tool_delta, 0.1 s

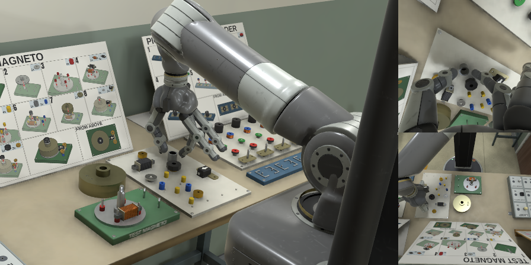R 16 739 1566, 7 100 -2, 94 -7 -34, 31, tips 0 -28 175, 30 124 158, 0 26 178, -30 124 158. Camera 778, 5 40 91, 99 -11 0

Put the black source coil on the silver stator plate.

R500500492500500500499t500500500i500501499m500500500r500501500
